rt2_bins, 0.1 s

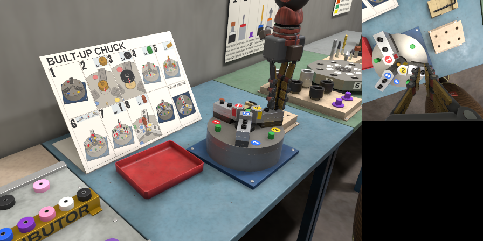R 435 146 152, 0 0 -100, -9 -100 0, 11. Camera -93 780 507, 75 -47 -47, -53 -85 1

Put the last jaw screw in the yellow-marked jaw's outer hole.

0 128 128 128 129 128 120 255
